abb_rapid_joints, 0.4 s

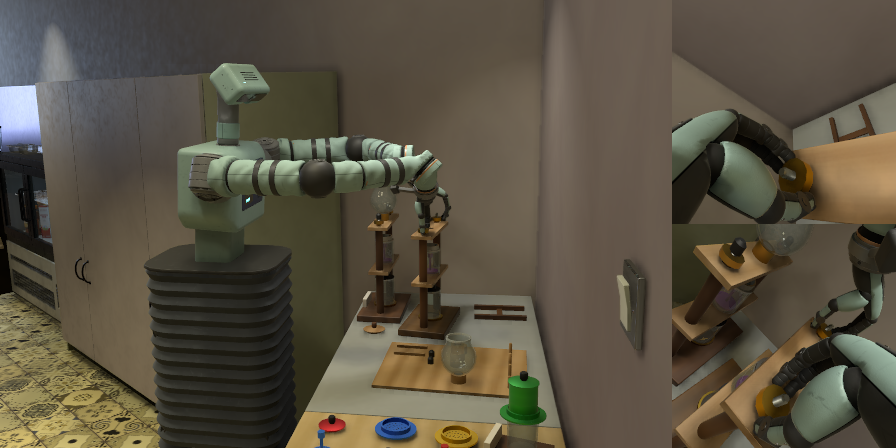R joints 89 35 -71 57 143 -81 -33, 579 -43 303, 0 0 -100, 0 100 0, 30, tips 12 18 104, 18 61 105, 3 60 105. L joints 89 41 -74 83 89 -106 123, 605 127 300, -1 0 -100, -88 -47 1, 30, tips 13 -18 104, 17 -61 105, 3 -60 105. Torso joints 299. Base. Camera 736 -1928 697, -20 96 -20, 98 20 -3
T_ROB_R: MoveAbsJ [88.8,35.4,-70.9,57.2,142.6,-80.6,-33.1], vmax, fine, tool0;
T_ROB_R: g_MoveTo 29.7;
T_ROB_R: Set_thumb [12.2,18.2,104.3];
T_ROB_R: Set_index [17.8,60.5,105.3];
T_ROB_R: Set_middle [2.8,60.5,105.3];
T_ROB_L: MoveAbsJ [89.2,40.9,-74.1,82.6,89.3,-105.9,122.6], vmax, fine, tool0;
T_ROB_L: g_MoveTo 29.7;
T_ROB_L: Set_thumb [13.0,-18.2,104.4];
T_ROB_L: Set_index [17.3,-60.8,105.4];
T_ROB_L: Set_middle [3.2,-60.1,105.2];
Set_torso [298.5];
Set_base [0.0,0.0,0.0];

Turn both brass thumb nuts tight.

T_ROB_R: MoveAbsJ [88.9,35.8,-71.5,58.3,141.3,-78.9,-31.3], vmax, fine, tool0;
T_ROB_R: g_MoveTo 19.4;
T_ROB_R: Set_thumb [12.2,23.2,104.3];
T_ROB_R: Set_index [17.8,55.5,105.3];
T_ROB_R: Set_middle [3.8,55.5,105.3];
T_ROB_L: MoveAbsJ [88.8,40.9,-73.6,82.1,88.3,-104.5,120.1], vmax, fine, tool0;
T_ROB_L: g_MoveTo 22.6;
T_ROB_L: Set_thumb [12.0,-18.5,104.5];
T_ROB_L: Set_index [17.3,-55.8,105.4];
T_ROB_L: Set_middle [3.2,-55.1,105.2];
Set_base [0.1,0.1,0.0];
